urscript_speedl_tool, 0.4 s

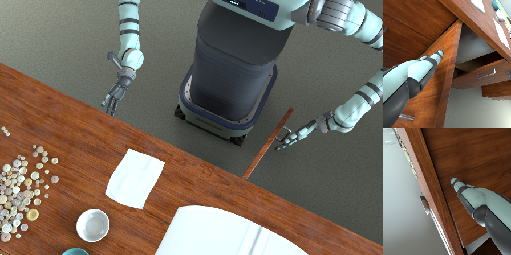R -166 1305 578, 9 -60 -80, -38 72 -58, 26, tips 47 87 62, 23 121 81, 3 130 85. L 396 1321 521, -86 17 48, 31 -57 76, 25, tips 46 -87 62, 23 -120 81, 4 -129 85. Camera 2067, 6 93 35, 100 -6 0

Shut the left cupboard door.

speedl(in_tool([0.002, 0.003, 0.005, -0.01, 0.00, 0.00]), a=5) # right
rq_move(176) # right
set_thumb([0.000, 0.000, 0.000]) # right
set_index([0.000, 0.000, 0.000]) # right
set_middle([0.001, -0.001, 0.002]) # right
speedl(in_tool([0.000, 0.000, 0.000, 0.00, 0.00, 0.00]), a=5) # left
rq_move(177) # left
set_thumb([0.000, 0.000, 0.000]) # left
set_index([0.000, 0.000, 0.000]) # left
set_middle([0.000, 0.000, 0.000]) # left
